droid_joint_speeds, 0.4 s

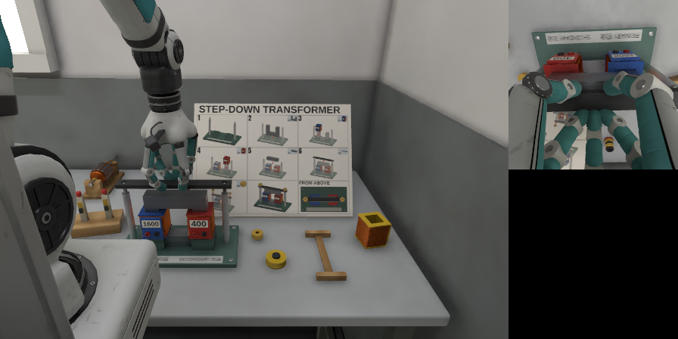R joints 10 3 132 -1 43 -44, 434 -71 173, 3 -2 -100, 83 56 1, 20, tips 0 -35 146, 33 -13 147, 7 11 149, -2 5 146, -11 -1 150. Torso joints 665. Base. Camera -178 -231 486, 90 -1 -43, 0 -100 1

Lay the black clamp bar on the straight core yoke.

[0.01, 0.06, 0.00, 0.01, -0.04, -0.02, 0.97, 0.000, 0.000, 0.000, 0.000, 0.000, 0.000, 0.000, 0.000, 0.000, 0.000, 0.000, 0.000, 0.000, 0.000, 0.000, 0.000, 0.000, 0.000, 0.000]
